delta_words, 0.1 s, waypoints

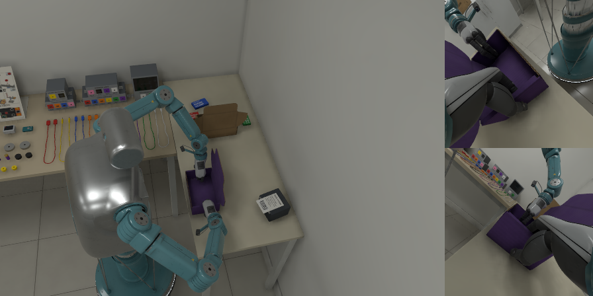R 15 1563 873, -9 92 38, -19 -39 90, 5, tips 15 37 122, 20 56 124, 5 57 123. L -31 1564 1073, -6 96 26, -22 -27 94, 4, tips 13 -33 124, 17 -52 124, 4 -53 124. Base. Camera 2387, 5 78 63, 100 -6 0

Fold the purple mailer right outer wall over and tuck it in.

R down 1 away 4 tipnear 9 tipright 2 close 5t504521492i500488495m500498498 L down 1 near 1 tipaway 0 close 4t503469486i503515493m500508497 B500501499
